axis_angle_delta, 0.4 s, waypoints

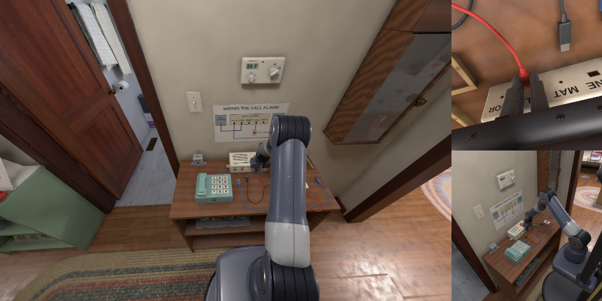R 603 -76 47, 21 0 -98, 0 100 0, 11. Base. Head -3 44. Camera 23 149 788, 72 -4 -69, -5 -100 0

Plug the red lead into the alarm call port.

position: 1.1 0.0 0.0; rotation: 0.10 -0.74 -0.67 0.8; gripper: 0.0
base: 0.1 0.0 -0.1
